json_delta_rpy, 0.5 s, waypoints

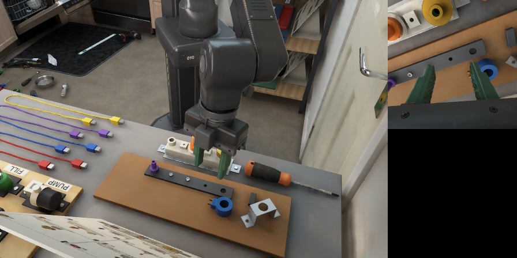R 703 -210 76, 6 -9 -99, 83 56 0, 46. Camera 1055 -367 527, -70 24 -67, 33 94 0

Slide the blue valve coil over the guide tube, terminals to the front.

{"arm": {"position": {"x": 30.1, "y": 0.1, "z": 0.7}, "rotation": {"roll": -7.0, "pitch": -5.0, "yaw": 32.1}}}
